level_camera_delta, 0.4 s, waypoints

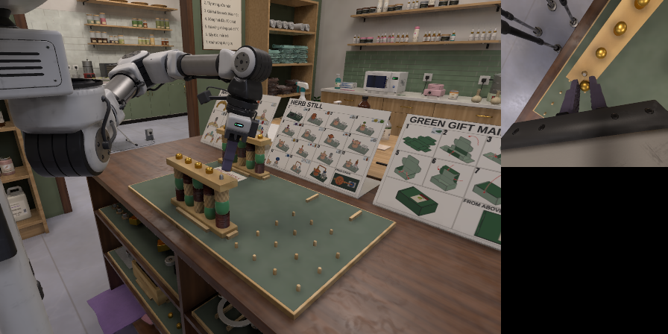R -53 233 627, -25 97 -1, -7 0 100, 18. Base. Camera 431, 0 36 93, 100 -1 0

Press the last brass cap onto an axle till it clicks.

R495500500500500500490 B500500500
